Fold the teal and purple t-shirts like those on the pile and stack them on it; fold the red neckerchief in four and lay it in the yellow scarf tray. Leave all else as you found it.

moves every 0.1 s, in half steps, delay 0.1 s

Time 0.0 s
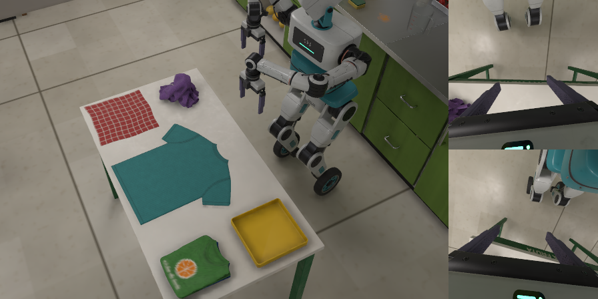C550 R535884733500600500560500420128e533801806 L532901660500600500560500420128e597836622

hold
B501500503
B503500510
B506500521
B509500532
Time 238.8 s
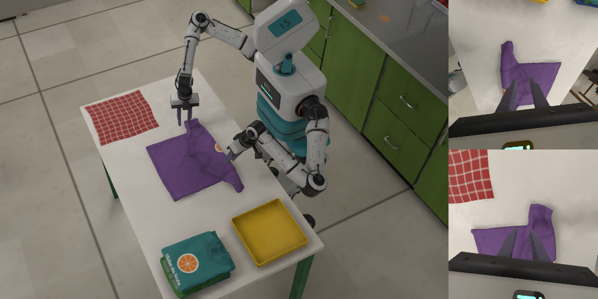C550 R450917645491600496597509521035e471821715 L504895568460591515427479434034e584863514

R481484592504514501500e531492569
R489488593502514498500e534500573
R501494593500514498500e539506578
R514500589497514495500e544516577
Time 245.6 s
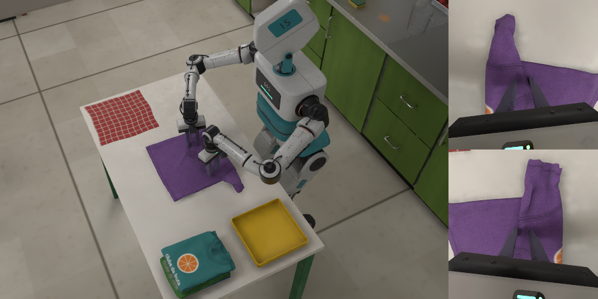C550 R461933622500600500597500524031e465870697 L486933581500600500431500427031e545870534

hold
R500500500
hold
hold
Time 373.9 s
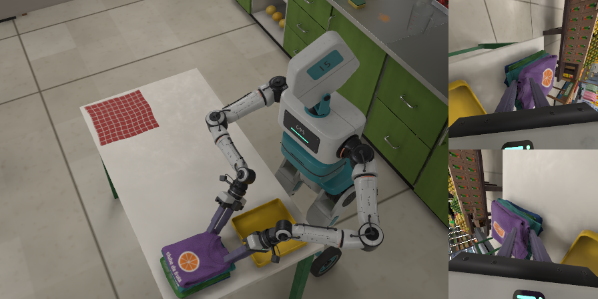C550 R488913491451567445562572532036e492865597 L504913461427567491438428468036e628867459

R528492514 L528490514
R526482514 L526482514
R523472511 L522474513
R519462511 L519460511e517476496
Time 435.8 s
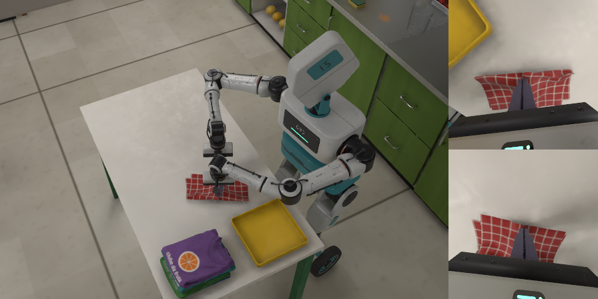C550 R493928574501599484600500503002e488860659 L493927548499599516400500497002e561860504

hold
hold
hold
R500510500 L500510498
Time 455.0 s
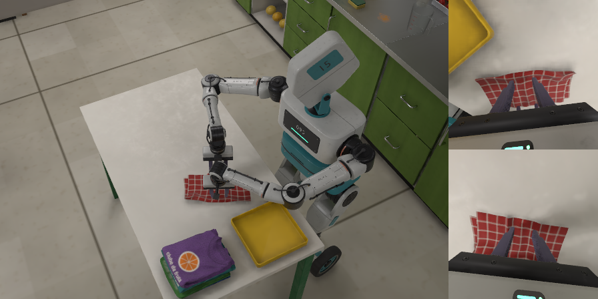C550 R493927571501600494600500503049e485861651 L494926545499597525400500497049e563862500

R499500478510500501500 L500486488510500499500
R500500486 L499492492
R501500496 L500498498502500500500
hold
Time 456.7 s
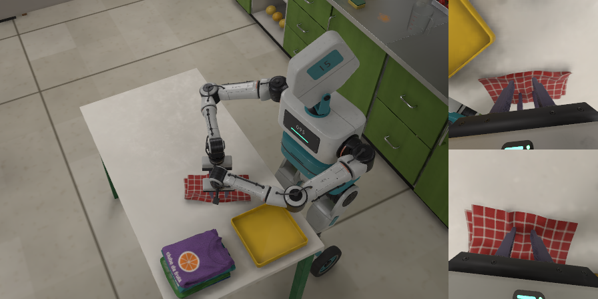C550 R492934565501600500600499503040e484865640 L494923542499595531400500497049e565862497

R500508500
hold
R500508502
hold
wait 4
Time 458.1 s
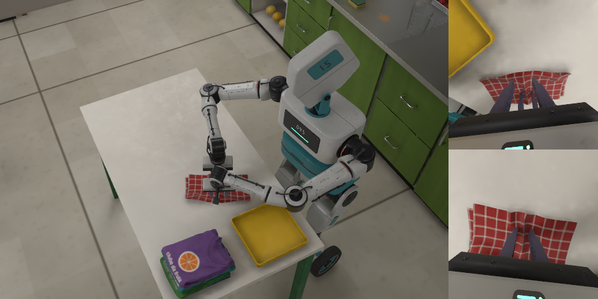C550 R492934565499600500600501503026e484865640 L494923542499595531400500497049e565862497

R508508501500500500495
hold
R506508503500500498495
R508508503
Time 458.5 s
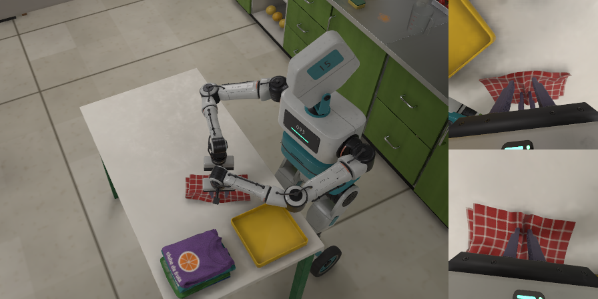C550 R493934565499600499600501503016e484865640 L494923542499595531400500497049e565862497

R510508501502500500492
R514510502502500500492
R512510502500500498495
hold
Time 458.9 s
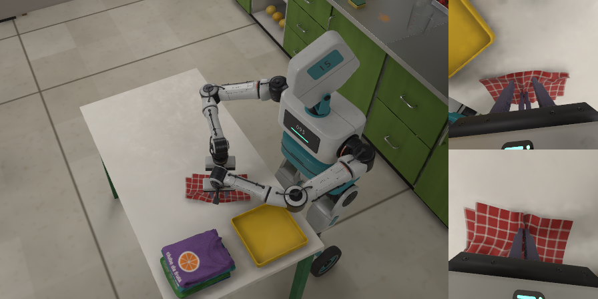C550 R495934565499600500600501503002e484865639 L494923542499595531400500497049e565862497

R506508503
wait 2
R502508502500500498511
R498506502
R492506501502500498518
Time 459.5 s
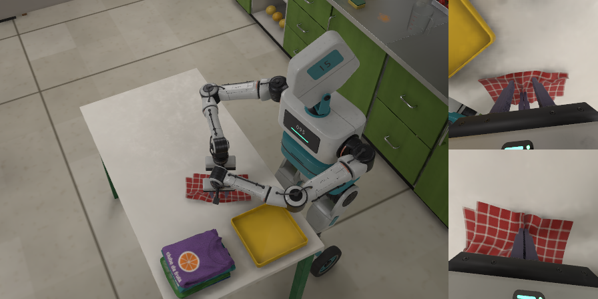C550 R495934565500600499600500503002e484865640 L494923542499595531400500497049e565862497

R490504501
R490504501500500500525
R492504501
R492504501500500500507
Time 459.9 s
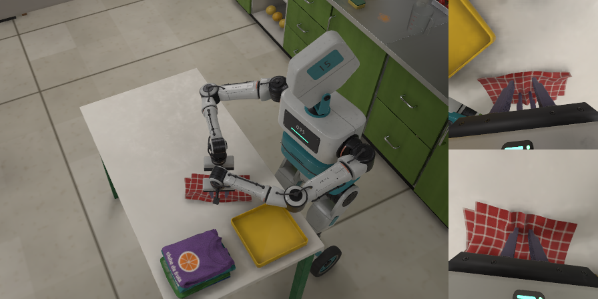C550 R493934565500600500600500503027e484865640 L494923542499595531400500497049e565862497

R490504501
R490504501500502500507
R490504501
R490502501500500500504
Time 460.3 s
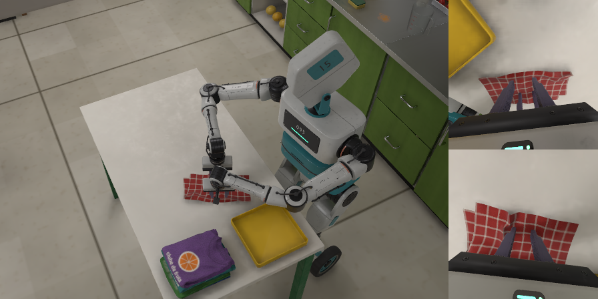C550 R492934565500600500600500503040e484865640 L494923542499595531400500497049e565862497

hold
R494504499
hold
hold
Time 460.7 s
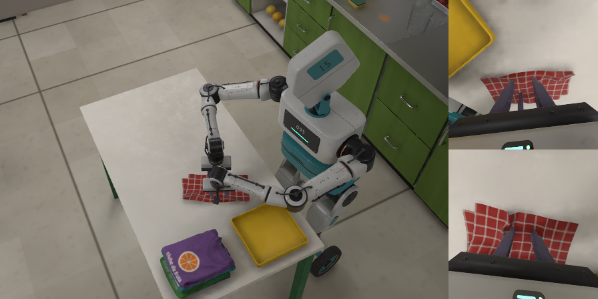C550 R491934565500600500600500503044e484865640 L494923542499595531400500497049e565862497

hold
R500486500 L503488496
R500468502500500500504 L505474491
R499454504 L508464489500502500500
R501450506500500500506 L508462489
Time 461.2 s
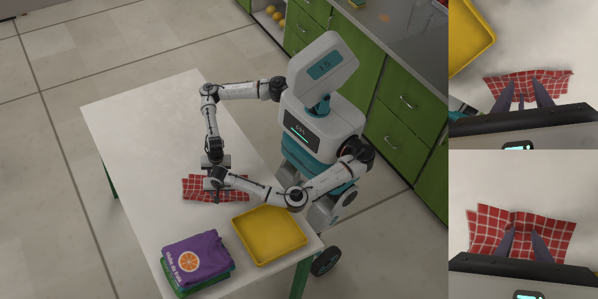C550 R491931565500600500600500503044e484864640 L494920542499595531400500497049e566861495

R503454510 L509464491
R502462512 L509470493
R501478508 L505482495
hold
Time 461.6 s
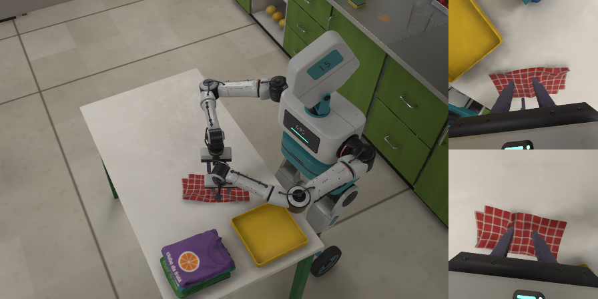C550 R491921567500600500600500503050e483860642 L496913539499595531400500498049e567858493

hold
hold
B499500500
B494500499
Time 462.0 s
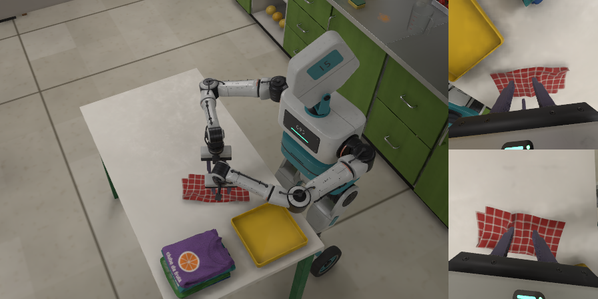C550 R491920568500600500600500503050e483859642 L496912539499595531400500498049e567857493

B484500498
B472500496
B462500494
R502498500 B453500492
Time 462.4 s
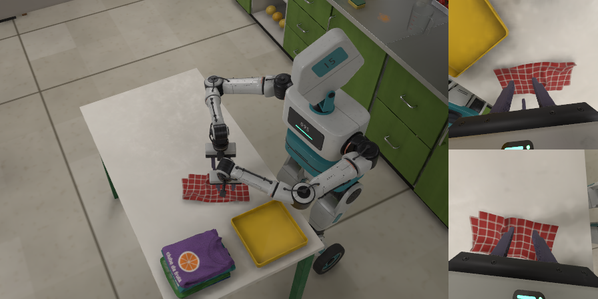C550 R498920574500600500600500502050e489860647 L503912545500595531400500498049e571857497

B445501491
B440501490
B437501490
B436500490
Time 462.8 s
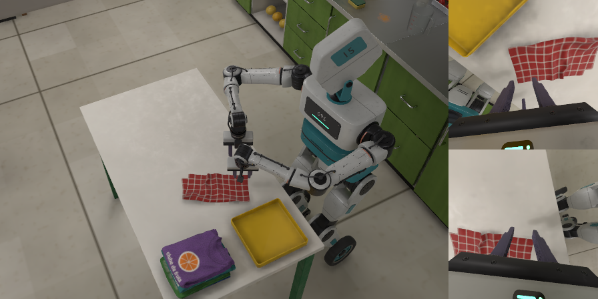C550 R517920591500600500600500499050e509860664 L522912563501595531400500501049e588857512

L500500500 B436500490
B439501490
B445501491
B452500492
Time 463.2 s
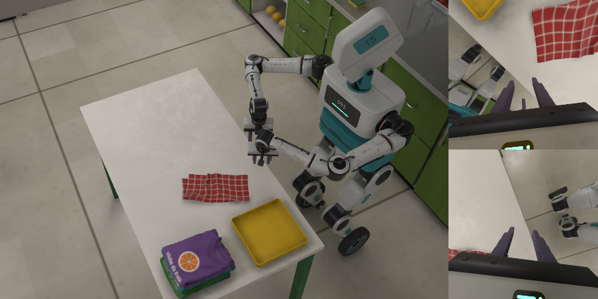C550 R540920611500600500600500496050e535859683 L544912582501595531400500504049e608857529

B460500493
B470500495
B481500497
B492500499
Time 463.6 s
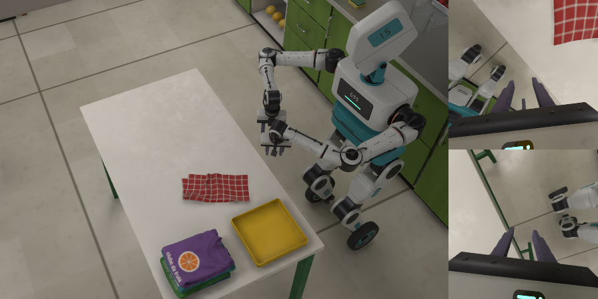C550 R554920621500600500600500494050e551859695 L556912593502595531400500506049e622857539

hold
hold
L497500494498504502500 B499500500
L493500489495508503500
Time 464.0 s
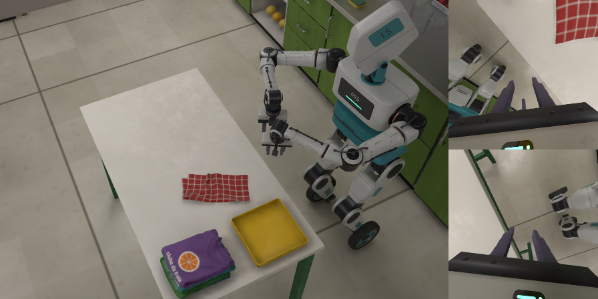C550 R554920622500600500600500494050e553860697 L557912593502595531400500507049e623857541

L490500484495512505500
L487502478493514507504
L482502469491518509500
L481500465488524510507
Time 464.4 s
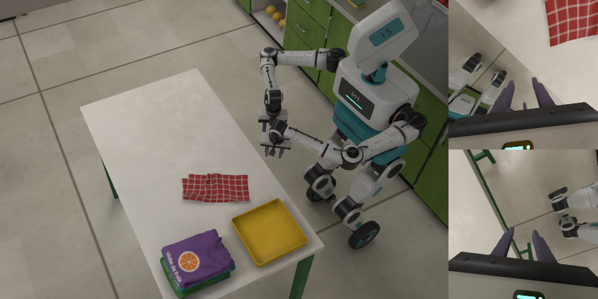C550 R554920622500600500600500494050e553859697 L555912589500597526401496516049e623856541

L477502462488526512500
L473502462486528514510
L471502462486528514500
L471502464486528514503
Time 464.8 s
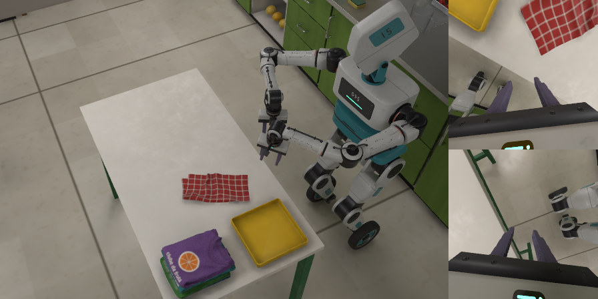C550 R554920622500600500600500494050e553859697 L549913581495598517408489537060e622854542

L469504465486530514500
L468504467486530514503
L466502471486528514500
L465502473486528514500
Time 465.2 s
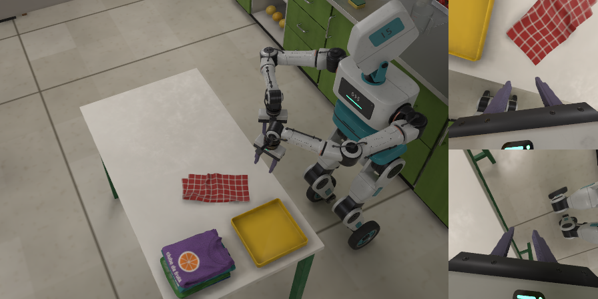C550 R554920622500600500600500494050e553859697 L542913573488599509420485558066e622853544

L465504475484528514500
L465506475484528516505
L463506477484526516500
L463506477484526514500e497496506
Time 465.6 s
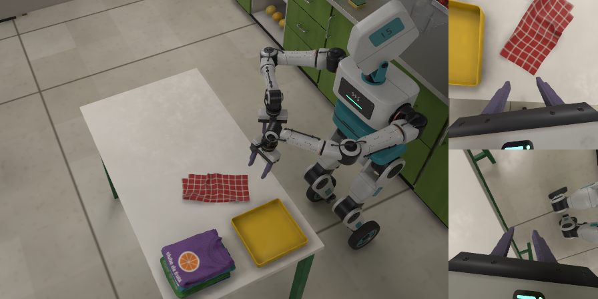C550 R554920622500600500600500494050e553859697 L534914568478598501436485576071e621852545

L463508479482528514500e497496506
L463508477482528514505
L463510479484526514500
L463512479484526514500
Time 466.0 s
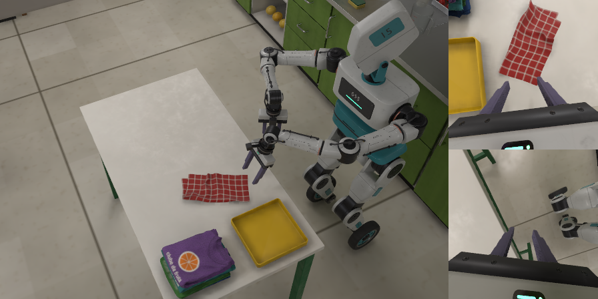C550 R554920622500600500600500494050e553859697 L526916563468595494455491589076e620852547

L462514481484528514500
L460516480484528514504
L462520483488526512500
L465522487492524511500
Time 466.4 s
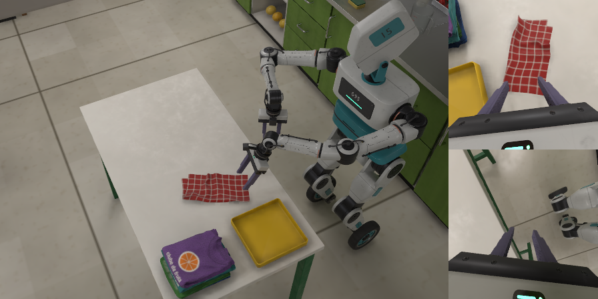C550 R554920622500600500600500494050e553859697 L518919558457590491475498597080e620855548

L469526492495522509500
L470530496497518506500
L476528499499514504500
L484520500499510504500
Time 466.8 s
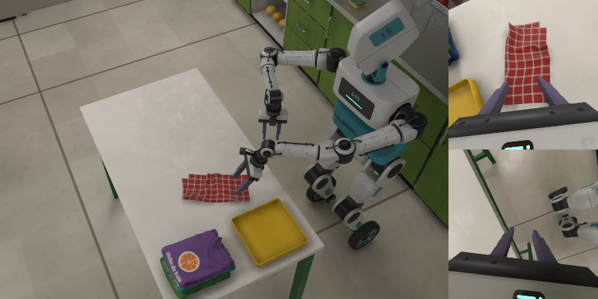C550 R554920622500600500600500494050e553859697 L511926557452587495491500600080e619859552

L492510499500506502500
hold
L500500500
L500500500
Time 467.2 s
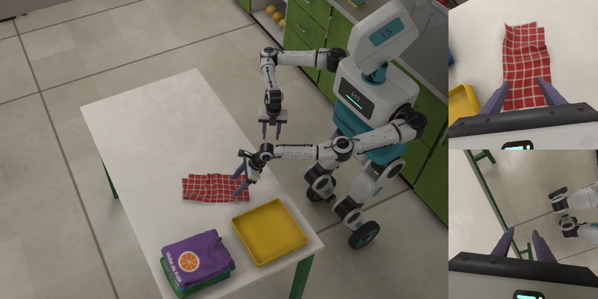C550 R554920622500600500600500494050e553859697 L510927557450587497495500600080e618861556

hold
hold
hold
L498498500
hold
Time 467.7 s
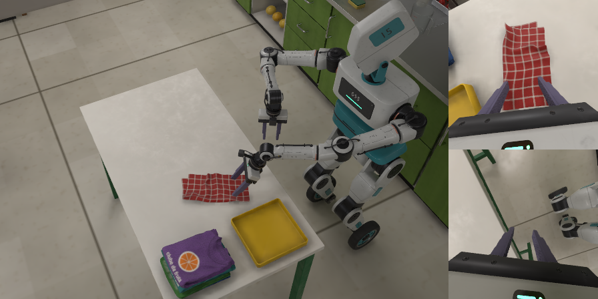C550 R554920622500600500600500494050e553859697 L510928557450587497495500600080e618861556

hold
hold
L502512500
L502522502
